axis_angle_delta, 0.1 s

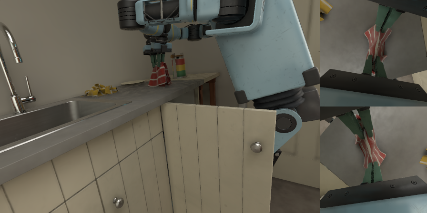R 544 -55 1038, -14 18 -97, 54 84 7, 3. L 470 -9 1040, 24 -6 -97, -53 -84 -8, 10. Base. Camera -75 843 1064, 55 -80 -26, -84 -53 -12

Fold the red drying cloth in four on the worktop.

right position: 0.5 -0.6 1.2; rotation: 0.15 -0.11 -0.98 8.1; gripper: 0.1
left position: 1.1 0.6 1.3; rotation: 0.15 -0.11 -0.98 8.1; gripper: 0.5
